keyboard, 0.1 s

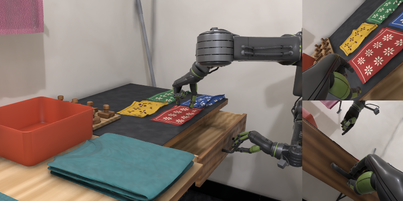R 360 529 1209, -72 53 45, -46 -85 26, 3, tips 16 39 124, 22 56 126, 5 57 126, -13 59 121, -28 52 109. L 139 350 1208, 0 100 0, 77 0 -64, 26, tips 15 -19 125, 15 -75 126, 7 -44 75, -10 -40 66, -21 -39 60. Base. Camera 1201, 1 27 96, 100 -2 0

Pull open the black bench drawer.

R> d4 s2 x3 L> x1
